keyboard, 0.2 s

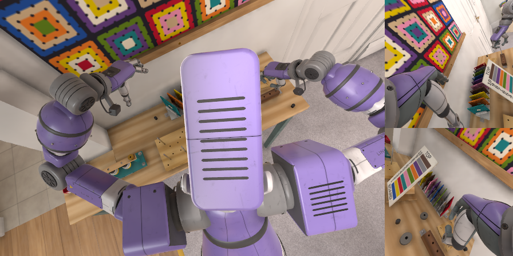R 188 748 438, -5 100 5, -79 -7 61, 7, tips 18 31 106, 18 63 108, 6 44 74, -10 40 66. L -263 520 337, -3 98 17, -41 14 -90, 96, tips 15 12 123, 21 -106 124, 4 -106 125, -13 -107 122. Base. Camera 926, -15 93 34, 99 16 0

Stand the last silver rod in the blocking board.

R> d36 f2 w26 e7
